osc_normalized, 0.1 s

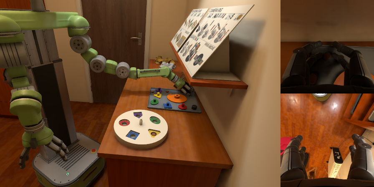R 417 -321 26, 0 0 -100, 70 71 0, 126, tips 18 -74 147, 18 74 147, -18 74 147, -18 -74 147. L 748 604 31, 75 34 -56, 41 -91 0, 26, tips 18 21 146, 18 -21 146, -18 -21 146, -18 21 146. Base. Camera 946 -510 551, -44 77 -46, 86 51 3

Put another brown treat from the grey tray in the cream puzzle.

[0.000, 0.000, 0.000, 0.000, 0.000, 0.000, -1.00, 0.000, 0.000, 0.000, 0.000, 0.000, 0.000, 0.000, 0.000, 0.000, 0.000, 0.000, 0.000, 0.000, 0.000, 0.000, 0.000, -0.001, 0.007, 0.71, 0.000, 0.000, 0.000, 0.000, 0.000, 0.000, 0.000, 0.000, 0.000, 0.000, 0.000, 0.000, 0.000, 0.000, 0.000]
